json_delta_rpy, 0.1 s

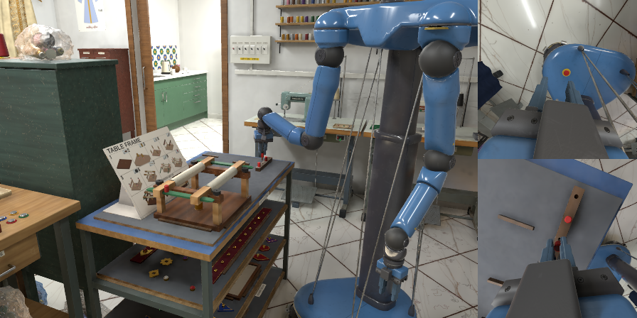R 56 -641 877, -13 -23 -96, -87 50 0, 15. L 175 213 567, 0 0 -100, 0 -100 0, 38. Base. Camera 1280 782 1436, -57 -76 -30, -80 60 0

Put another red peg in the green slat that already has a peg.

{"right": {"position": {"x": 10.1, "y": -3.0, "z": 19.4}, "rotation": {"roll": -0.8, "pitch": -0.2, "yaw": 1.4}, "grip": 0.00}}
